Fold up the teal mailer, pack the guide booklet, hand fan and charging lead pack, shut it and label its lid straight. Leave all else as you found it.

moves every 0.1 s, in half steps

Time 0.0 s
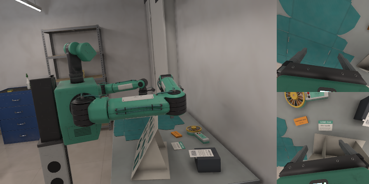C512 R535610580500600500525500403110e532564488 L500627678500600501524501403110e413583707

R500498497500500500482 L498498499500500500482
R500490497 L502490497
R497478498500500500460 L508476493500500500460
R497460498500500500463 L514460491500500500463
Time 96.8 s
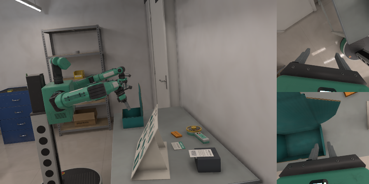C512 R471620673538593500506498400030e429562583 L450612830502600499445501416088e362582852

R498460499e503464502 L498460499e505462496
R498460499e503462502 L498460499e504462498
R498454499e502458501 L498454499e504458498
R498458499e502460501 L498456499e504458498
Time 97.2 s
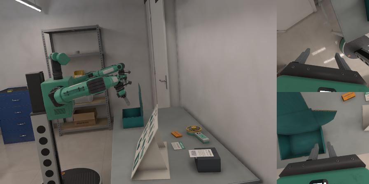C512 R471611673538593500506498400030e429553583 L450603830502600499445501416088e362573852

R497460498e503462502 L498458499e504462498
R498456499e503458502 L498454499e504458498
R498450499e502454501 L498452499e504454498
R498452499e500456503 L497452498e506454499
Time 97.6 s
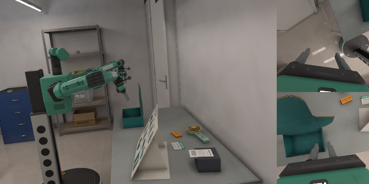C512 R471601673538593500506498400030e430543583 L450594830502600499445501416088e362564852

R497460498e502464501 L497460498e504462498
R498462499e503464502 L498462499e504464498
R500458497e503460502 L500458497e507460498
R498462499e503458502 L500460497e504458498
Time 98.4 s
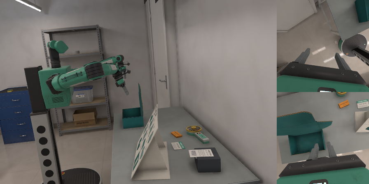C512 R471591673537593500506498400030e430531583 L450583830502600500445501416088e362551852

hold
R497496498 L497496498
hold
B502498496
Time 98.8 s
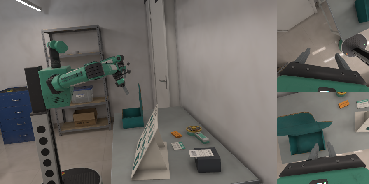C512 R471591673538593500506498400030e430530583 L450583830502600499445501416088e362551852

B506493489
B512485479
B519478468
B524471458
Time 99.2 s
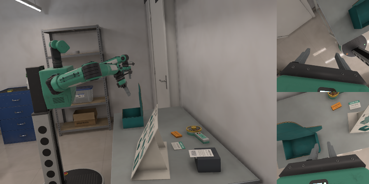C512 R474590661538593498500497400030e429531572 L463583818502600499440501420088e377551844

B529465449
B533459440
B536455433
B539450427
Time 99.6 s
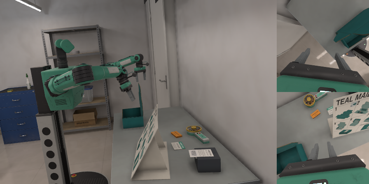C512 R484591614536593491481498402030e422531541 L503583770502600499426501433088e418551818

B541447424
B543444419
B544443418
B544443418
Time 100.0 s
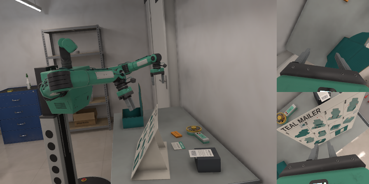C512 R482591557533593482458498409030e405530501 L538583704501600499412501452088e465551772

B543443419
B542446421
B540449425
B537453431
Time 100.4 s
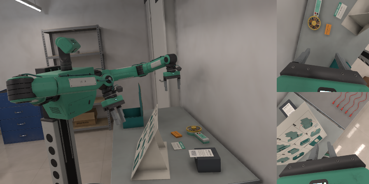C512 R467591504528593476439498421030e379530467 L555583635501600499404501473088e500551717

B534457438
B531462445
B526469454
B520476464
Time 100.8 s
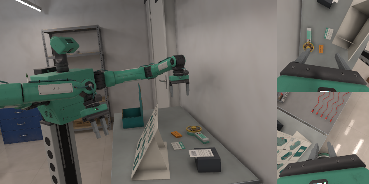C512 R452591473525593472428498430030e357530446 L557583591501600499401501487088e516551673

B514482473
B509489484
hold
hold
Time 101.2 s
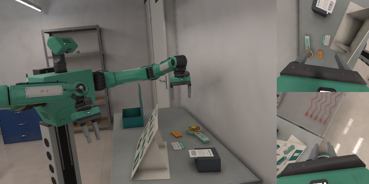C512 R445591462523593471425498434030e348530440 L556582574501600498400501492088e520551659

hold
hold
hold
hold
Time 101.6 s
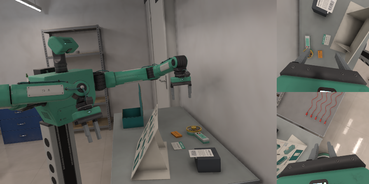C512 R446591463523593470425498434030e349530440 L557583575501600498400501492088e520551659

hold
hold
L484508505
L470522507502502501500
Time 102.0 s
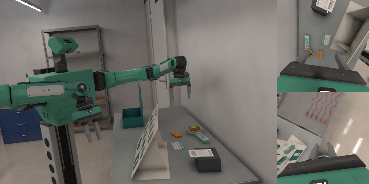C512 R446591463523593470425498434030e349530440 L555584576501600498400501492088e520551659

L457542510
L453558512502504501500
L467572510
L485580504502500501500
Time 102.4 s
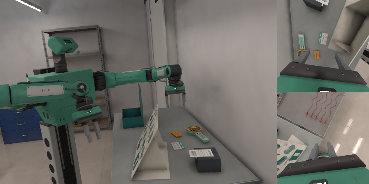C512 R445591463523593470425498434030e349530440 L548598578500600499400500494088e518556665

L494586501
L497584498e500524497
L497584500e500520497
L497584500
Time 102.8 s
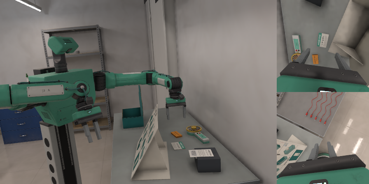C512 R446591463523593471425498434030e349530440 L547616577500600500400500494088e518561665

L497584500
L497584500
L497582500
L497584500
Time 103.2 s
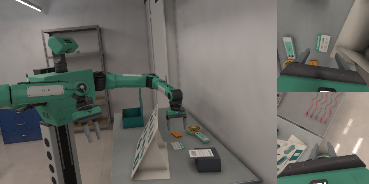C512 R446591463523593470425498434030e349530440 L547635577500600500400500494088e517567664

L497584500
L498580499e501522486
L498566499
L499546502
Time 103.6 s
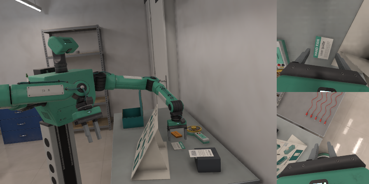C512 R446591463523593470425498434030e349530440 L547649577500600500400500494088e517572662

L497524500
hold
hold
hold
